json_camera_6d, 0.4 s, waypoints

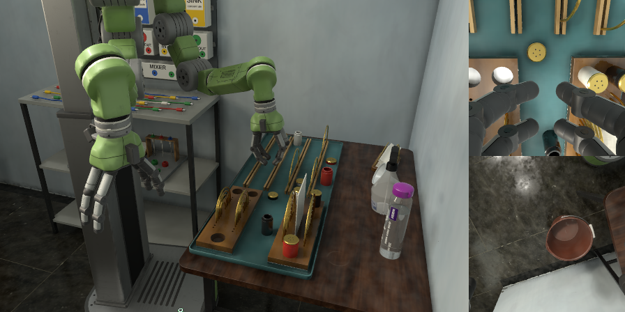R -207 90 766, 0 89 45, 61 -36 70, 126, tips 18 -74 147, 18 74 147, -18 74 147, -18 -74 147. L 109 7 1188, 14 91 39, 93 1 -36, 13, tips 18 15 147, 18 -15 147, -18 -14 146, -18 14 147. Base. Camera 698, -1 -89 -45
{"right": {"position": [-0.207, 0.090, 0.766], "rotation": [-0.789, -0.276, 0.548, 0.614, -0.361, 0.702], "gripper": 0.126, "thumb": [0.018, -0.074, 0.147], "index": [0.018, 0.074, 0.147], "middle": [-0.018, 0.074, 0.147], "ring": [-0.018, -0.074, 0.147]}, "left": {"position": [0.109, 0.007, 1.188], "rotation": [0.327, -0.420, 0.847, 0.934, 0.007, -0.358], "gripper": 0.013, "thumb": [0.018, 0.015, 0.147], "index": [0.018, -0.015, 0.147], "middle": [-0.018, -0.014, 0.146], "ring": [-0.018, 0.014, 0.147]}, "base": [0.000, 0.000, 0.000]}

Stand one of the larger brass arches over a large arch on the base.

{"right": {"position": [-0.207, 0.090, 0.766], "rotation": [-0.789, -0.276, 0.548, 0.614, -0.361, 0.702], "gripper": 0.126, "thumb": [0.018, -0.074, 0.147], "index": [0.018, 0.074, 0.147], "middle": [-0.018, 0.074, 0.147], "ring": [-0.018, -0.074, 0.147]}, "left": {"position": [0.243, -0.016, 1.267], "rotation": [0.327, -0.425, 0.844, 0.933, 0.003, -0.360], "gripper": 0.013, "thumb": [0.018, 0.015, 0.147], "index": [0.018, -0.015, 0.147], "middle": [-0.018, -0.015, 0.147], "ring": [-0.018, 0.015, 0.147]}, "base": [0.000, 0.000, 0.000]}
